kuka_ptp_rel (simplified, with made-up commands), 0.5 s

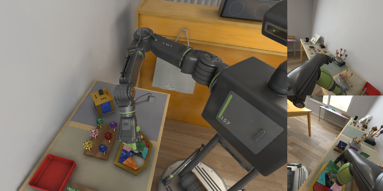R joints 95 76 -110 124 105 -41 -7, 355 -196 119, -22 21 -95, 66 75 1, 19, tips 15 23 124, 15 69 125, 7 45 63, -10 42 56, -22 42 50. L joints 42 38 -17 142 34 -88 92, 462 135 345, 49 -68 -55, -87 -44 -24, 96, tips 15 12 123, 21 -106 124, 4 -106 125, -13 -107 122, -28 -104 102. Torso joints 457. Base. Camera 529 94 755, -38 -58 -72, -85 52 3

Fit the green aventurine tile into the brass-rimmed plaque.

R: PTP_REL {A1 -8.22, A2 -1.61, A3 -2.64, A4 5.40, A5 -43.49, A6 8.70, A7 50.10}
R: GRIP(4.1)
